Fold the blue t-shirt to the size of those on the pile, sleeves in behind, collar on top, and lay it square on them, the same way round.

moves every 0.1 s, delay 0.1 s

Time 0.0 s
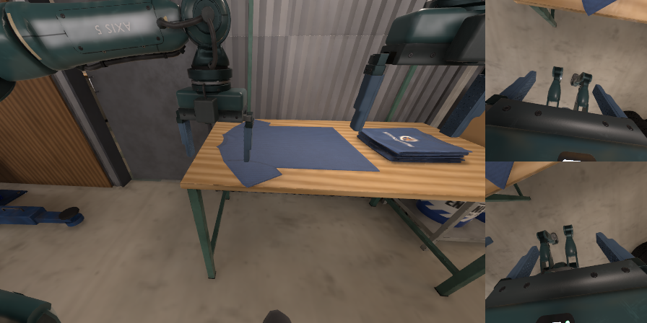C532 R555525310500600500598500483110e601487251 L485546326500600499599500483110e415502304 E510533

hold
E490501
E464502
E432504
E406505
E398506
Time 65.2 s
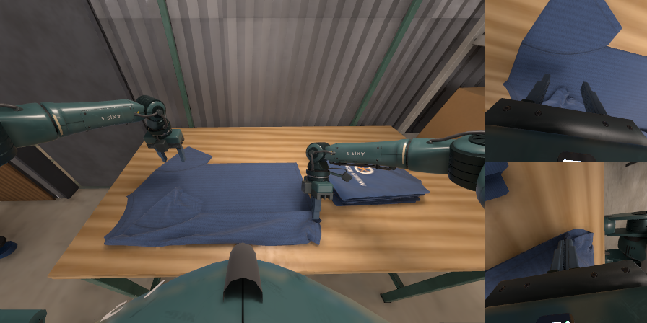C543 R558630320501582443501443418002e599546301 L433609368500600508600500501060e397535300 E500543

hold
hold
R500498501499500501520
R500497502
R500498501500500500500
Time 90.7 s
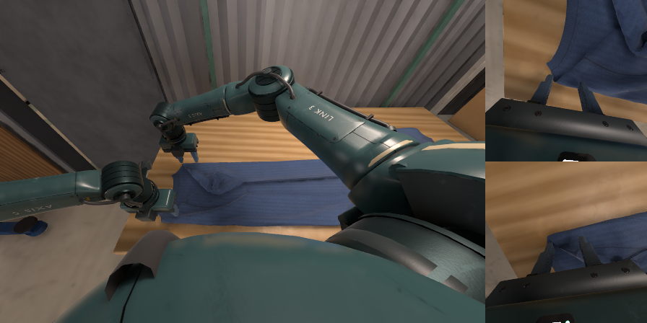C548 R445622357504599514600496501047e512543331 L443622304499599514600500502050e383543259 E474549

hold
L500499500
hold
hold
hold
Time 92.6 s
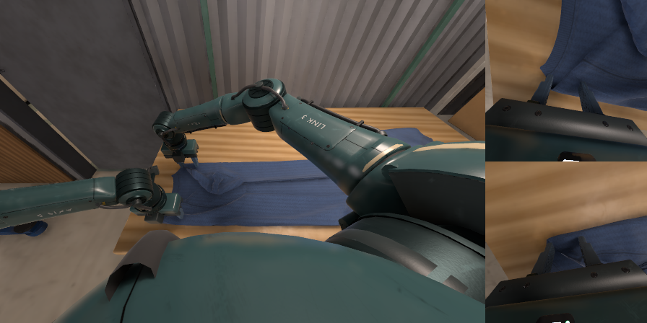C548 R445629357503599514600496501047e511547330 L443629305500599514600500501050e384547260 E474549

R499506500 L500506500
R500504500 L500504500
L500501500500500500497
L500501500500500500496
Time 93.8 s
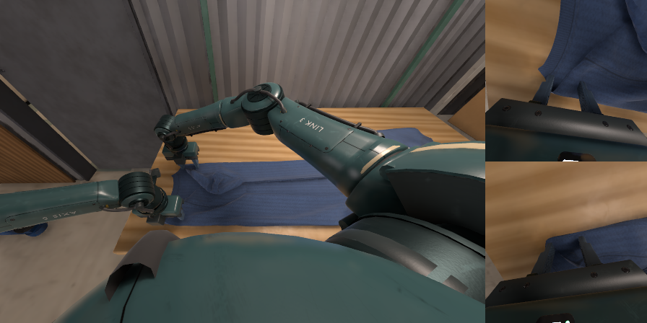C548 R445631357503599514600496501047e510548330 L443630305500599514600500501049e384548260 E474549

L500502500500500500497
hold
hold
hold
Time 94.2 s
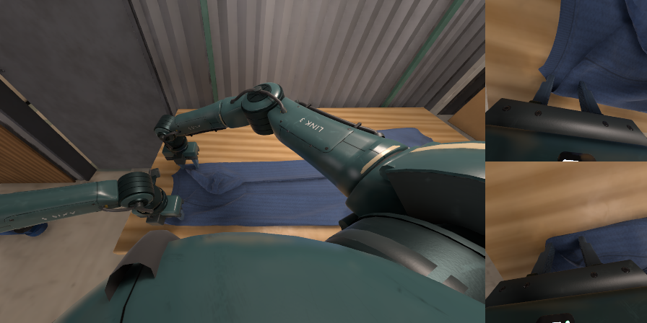C548 R445631357503599514600496501047e510548330 L443630305501599514600499501046e384548260 E474549

R502501500500500500490 L502502500500500501490
R505501500500500500490 L504502500500500501490
R506501500499500500490 L505502500500500501490
R506501501 L505502500
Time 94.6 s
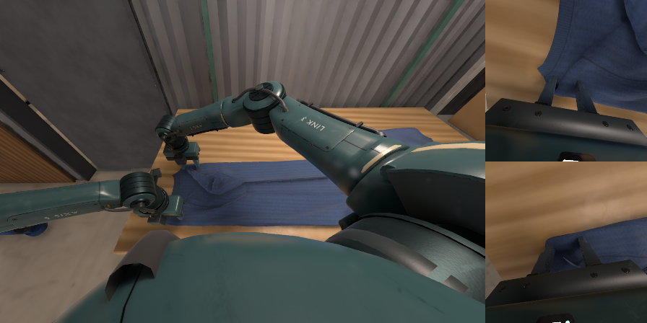C548 R446631357503599514600496501047e512548331 L445630305500599514600500501027e385549261 E474549

R504501500500500500500 L503502500
hold
R500501500500500500490
R500501501500500500490
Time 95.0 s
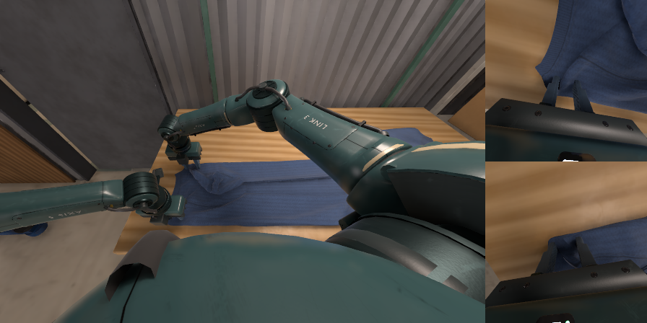C548 R448631357503599514600496501034e513547331 L445630305500599514600500501027e385549261 E474549

hold
hold
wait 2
R502501500500500500490 L502502500500500500490
R504501500500500500490 L504502500500500500490
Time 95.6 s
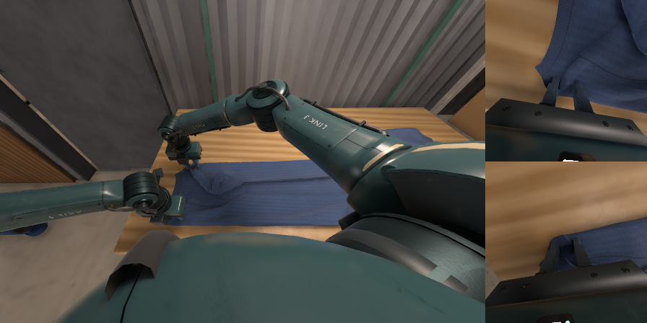C548 R448631357504599514600496501028e513547331 L445630305500599514600500501027e385549261 E474549

R505502501500500500490 L504502500499500500490
R505502501500500500491 L504502500499500500491
R503502500500500500495 L503502500500500500493
R501502500500500500495
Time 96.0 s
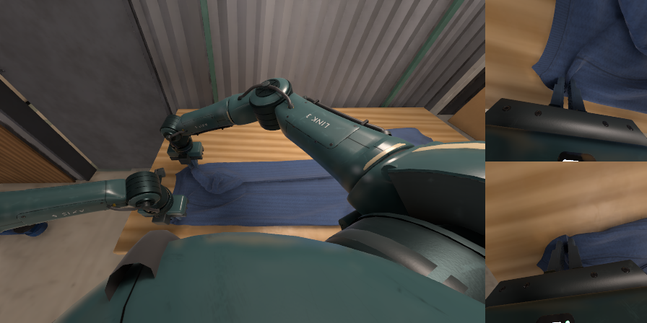C548 R450631357503599514600496501005e515546332 L447630305500599514600500501004e386549263 E474549

hold
R500502501
hold
R500502501500500500490
R500501501
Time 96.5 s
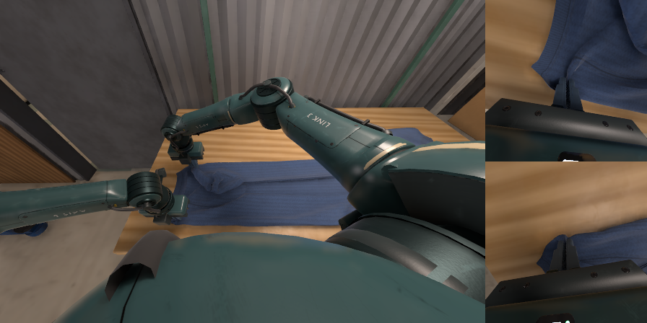C548 R450631357503599514600496501003e515546332 L447630305500599514600500501004e386549263 E474549

R501497500 L501498500
R502492500500500501500 L502492500
R503487501 L504487500
R503483501 L506483500
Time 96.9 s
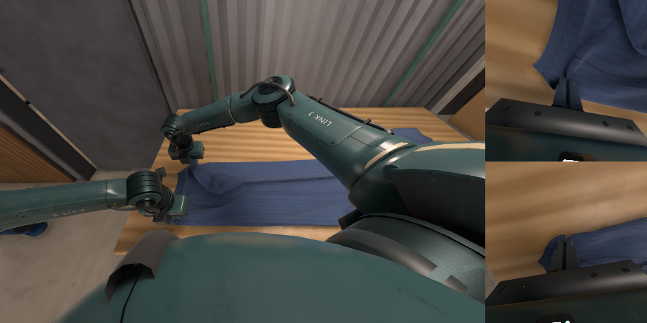C548 R450629357503599514600497502003e517544333 L448628305500599514600500501003e386548263 E474549

R504481500500500501500 L507481500
R506480500 L508480500
R509479500500500501500 L510479500
R511479500 L511480500
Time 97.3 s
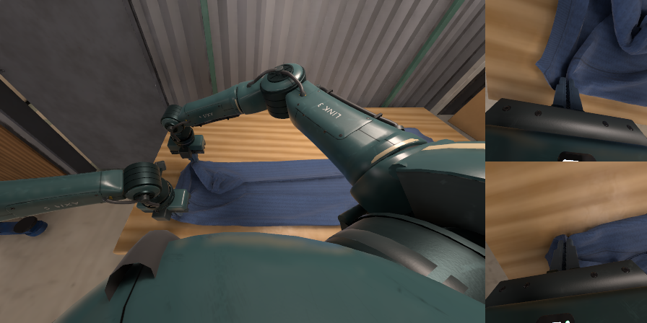C548 R452621357502599514600498502003e522539335 L451620305500599514600500501003e387543264 E474549

R512480500499500501500 L513480500
R513481500 L513481500
R514483500 L513483500
R513485500 L512486500
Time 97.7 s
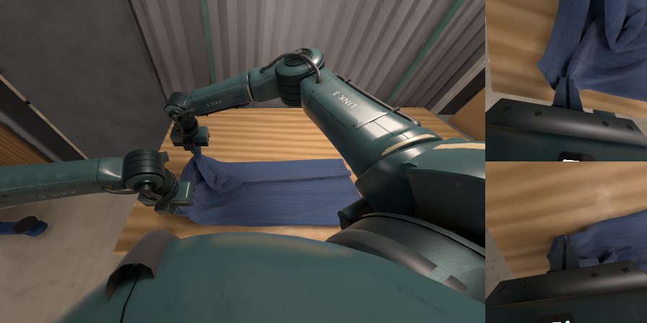C548 R457614357500599514600499502003e527535337 L455613305500599514600500501003e389541266 E474549

R511488500500501501500 L511488500
R509491500 L509491500
R506495500 L506495500
hold
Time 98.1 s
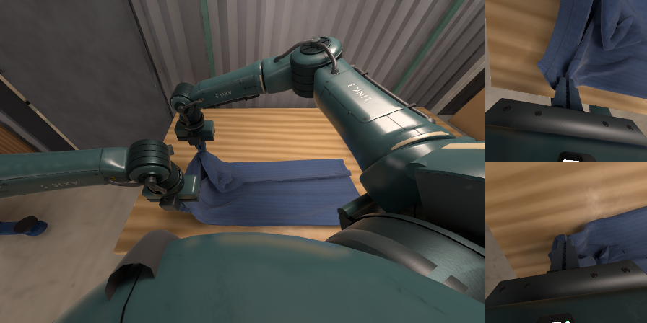C548 R462608357500599514600500501003e534531338 L460608305500599514600500501003e392538269 E474549

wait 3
R500500500
hold
R503497500 L502497500
R507492501e507491500 L506492500
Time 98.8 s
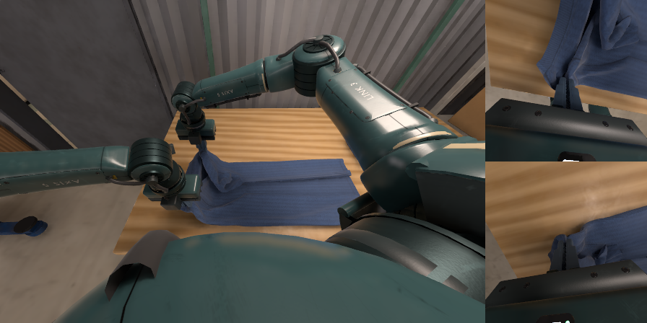C548 R463608357500599513600500501003e534530338 L461607305500599514600500501003e392538270 E474549

R511486501 L512486500
R514482500 L515482500
R517479500 L517480500
R520477501 L520477501
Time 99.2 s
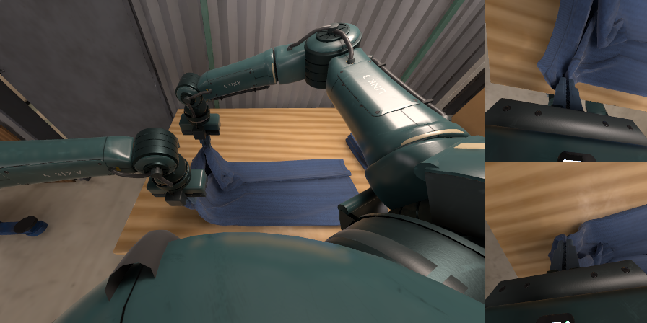C548 R468601358500599514600500501003e540525338 L466600305500599514600500501003e396534273 E474549

R521475501 L522476500
R523474500 L523474500
R524473500 L524474500
R524473500 L524474500
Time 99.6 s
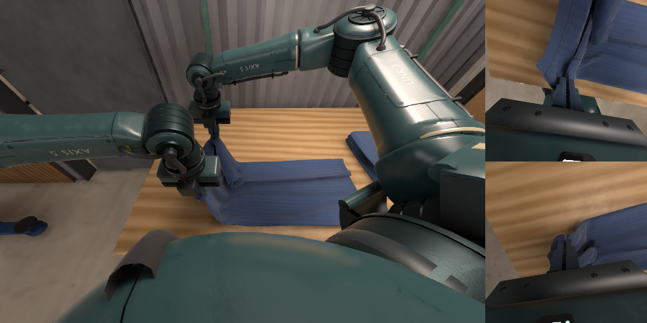C548 R478590358500599514600500501003e551520337 L476590305499599514600500501003e404529277 E474549

R524474500 L524474500500500499500
R523475500 L523475500e520482507
R522477501 L522477500e521485507
R520480500 L520480500e519487506
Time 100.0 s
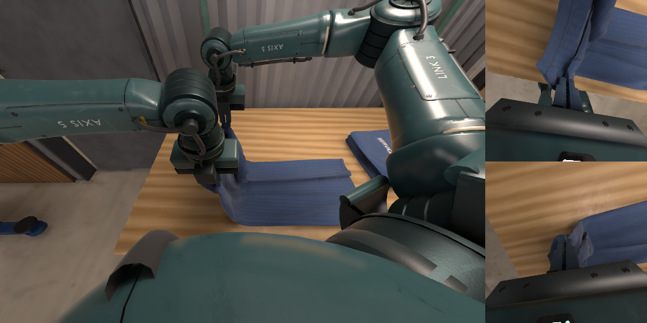C548 R487580358500599514600500501003e561516335 L485580305500599514600500501003e412522281 E474549

R518483500 L517483500
R514485500 L514486501
R510490500500499500500 L510490500
L505495500
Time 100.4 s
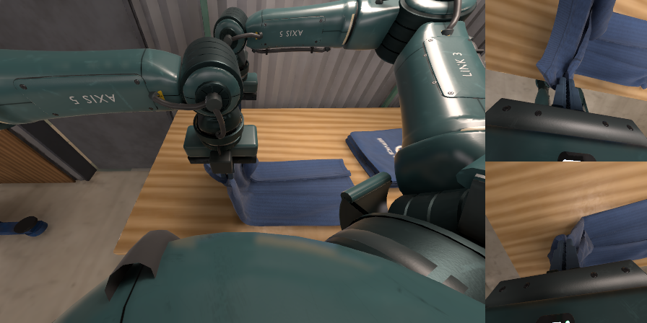C548 R493574358499599514600500501003e567514333 L491574305500599514600500501003e417519282 E474549

R501499500
hold
hold
hold
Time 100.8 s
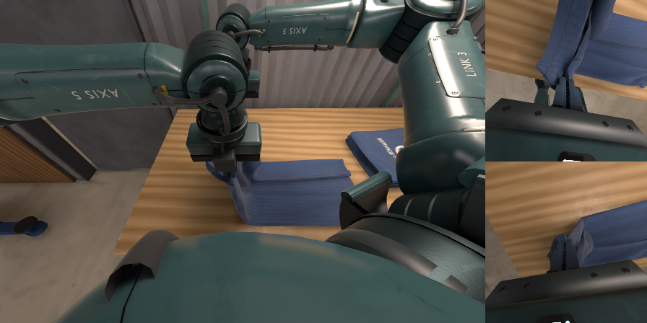C548 R494573358500599514600500501003e567514333 L491574305500599514600500501003e418519282 E474549

hold
hold
hold
hold
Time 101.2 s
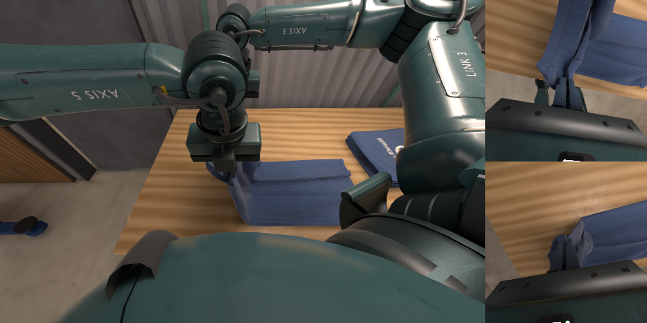C548 R493573358500599514600500501003e567514333 L491574305500599514600500501003e418519282 E474549

hold
hold
hold
hold
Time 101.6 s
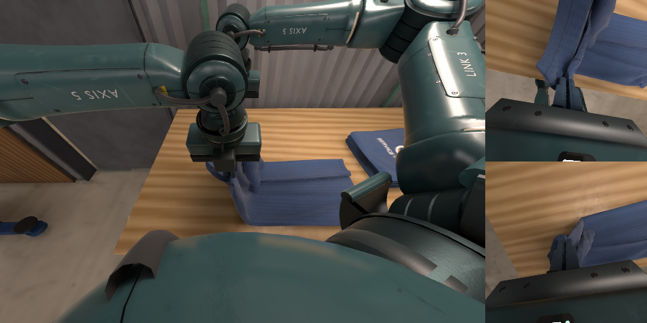C548 R493574358500599514600500501003e567514333 L491574305500599514600500501003e418519282 E474549

hold
hold
hold
hold
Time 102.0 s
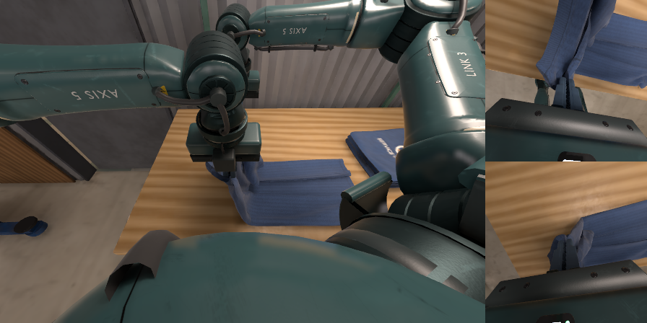C548 R493574358500599514600500501003e567514333 L491574305500599514600500501003e418519282 E474549

hold
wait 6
B500499500
B498495500
B495490500
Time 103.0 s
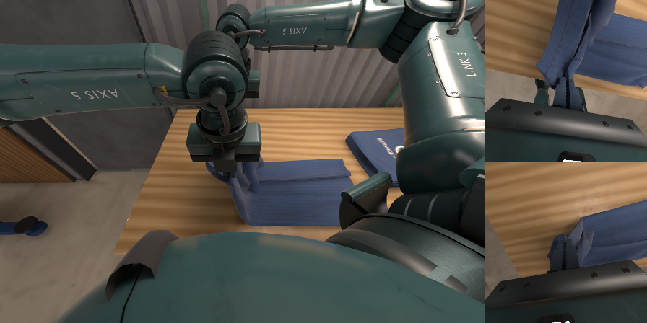C548 R494574358500599514600500501003e568514333 L492574305500599514600500501003e418519282 E474549

B492484500
B490478500
B488473500
B486469500
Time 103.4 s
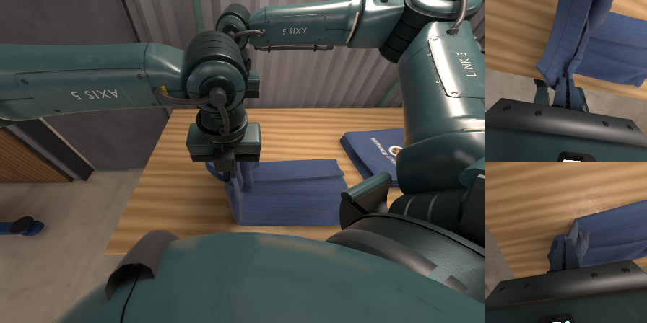C548 R494574358500599514600500501003e567514333 L491574305500599514600500501003e418519282 E474549

B484466500
B483464500
B483463500
B484463500
